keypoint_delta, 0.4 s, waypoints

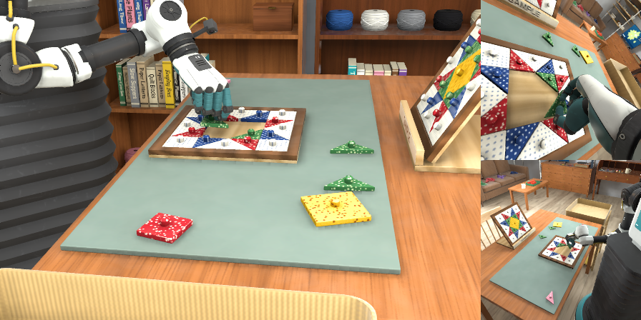R -66 365 1060, 0 100 0, 71 0 -70, 3, tips 17 33 107, 19 57 108, 7 44 64, -10 42 57, -22 42 52. Base. Camera 414, -1 39 92, 100 3 0

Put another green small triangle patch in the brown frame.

R500518501503500498497500504t500501499i501495498m500500500r500500500l500500500 B500500500
